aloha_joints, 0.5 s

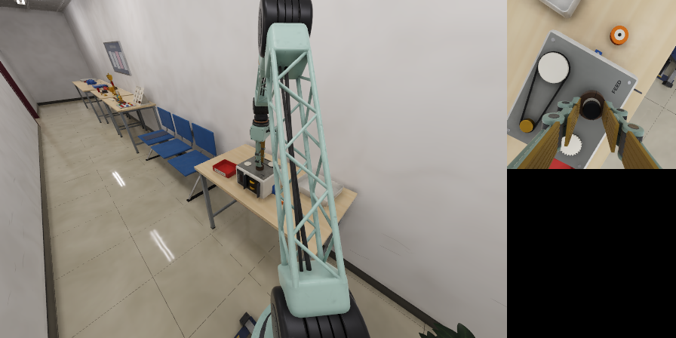R joints 42 41 91 0 48 -63, 657 -557 230, 0 0 -100, -36 93 0, 40. Torso joints 158. Camera 41 146 806, 57 -60 -56, -72 -69 0
[0.726, 0.712, 1.592, 0.001, 0.836, -1.092, 0.23, 0.158]

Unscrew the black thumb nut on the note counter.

[0.725, 0.712, 1.592, -0.003, 0.836, -0.293, 0.23, 0.158]
